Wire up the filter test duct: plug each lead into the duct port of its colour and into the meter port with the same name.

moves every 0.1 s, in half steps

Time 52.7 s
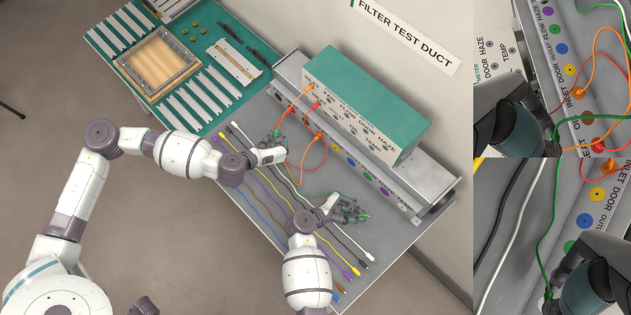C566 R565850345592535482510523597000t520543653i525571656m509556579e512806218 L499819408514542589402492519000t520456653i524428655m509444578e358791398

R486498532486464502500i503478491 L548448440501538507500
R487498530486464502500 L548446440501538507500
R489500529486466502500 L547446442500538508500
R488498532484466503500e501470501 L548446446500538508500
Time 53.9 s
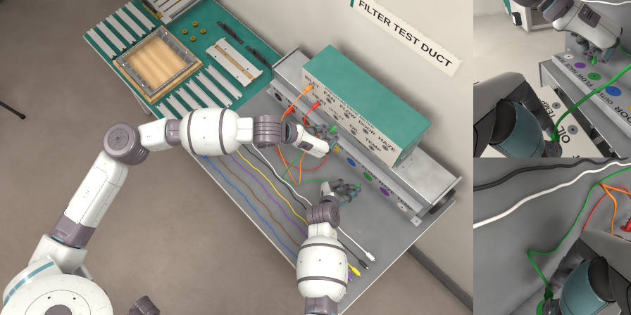C566 R563853369584541536447551568000t520543653i525570655m509556579e511791225 L543796401559546567434481572000t520456653i524428655m509444578e383776385

R531516531493484501500 L543502542500504500500
R526512525496490501500t505516495i501485494 L531504529
R515508511t505513496i501488495 L515502516
R504500504t505511497i501491497m500500499 Lt505484495i503515495
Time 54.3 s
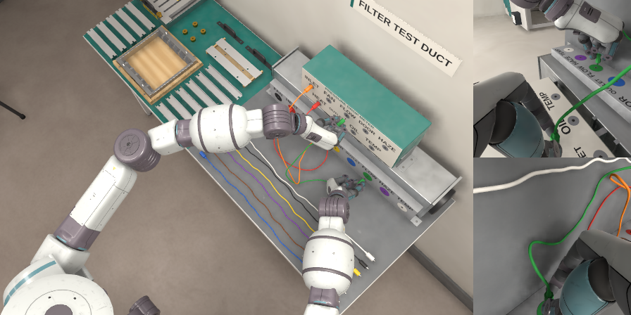C566 R567855373581543539442552563001t521542653i524571655m509556579e509793232 L549797406560546566435481573000t520456653i524428655m509444578e391780381

L499498501t504490497i501510497
Rt503511497
Ri502489497 Lt503489497i501510497
L500504500501500501500
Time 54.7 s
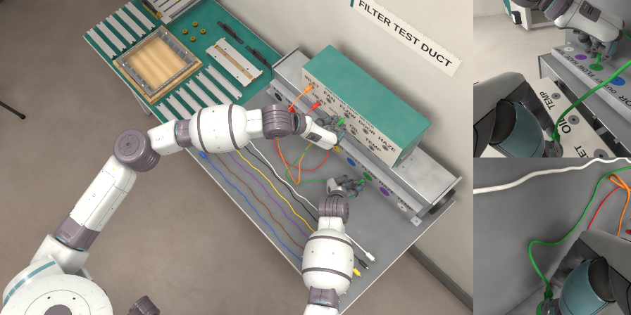C566 R567855373581543539442552563002t522542653i524572655m509556578e509793232 L548797406560546566434481573000t521457653i524427655m509444578e391780381

L500502500
R501498499
hold
hold
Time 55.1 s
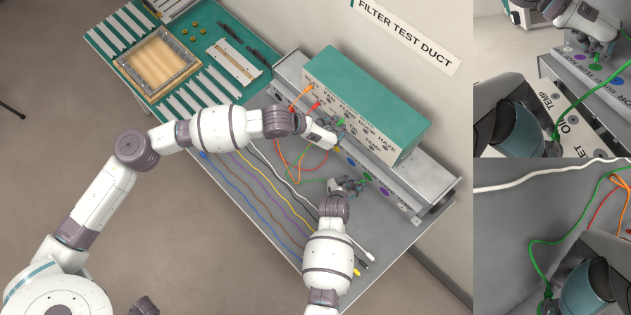C566 R568855373581543539442552563002t522542653i525572656m509556578e509793232 L548797406560546566435480573001t521457653i524427655m509444578e391780381

hold
R503500506e498494510 L501498504499504501500
R507498510501502499500 L504494507496506504500
R508498512 L507496510
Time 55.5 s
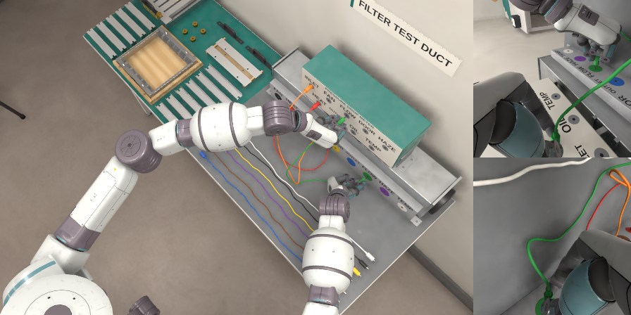C566 R568854375582542539443552564002t522542653i525572656m509556578e509792233 L549796407560548564437480575001t521457653i524427655m509444578e392780380

R507502507500502500500 L508498509499502501500
R510502508 L511502509
R512500508 L511500509e510500491
R508502506 L508502506e505496493
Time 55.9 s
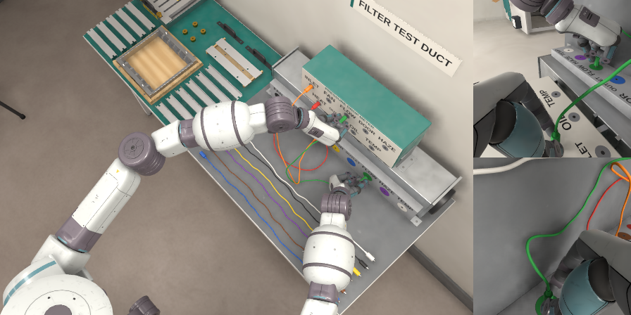C566 R570854376582543538443552564001t522542653i525572656m509556578e508793236 L550796408561548563437480575000t522457653i524427655m509444578e395781378

Rt501511497i501488496m500500501 Lt500487496i502513495
Rt501514496i502486495 Lt501485496i503515495
Rt502516495i503484494 Lt501483495i503517494
Rt502518494i503482493 Lt501481493i503519493
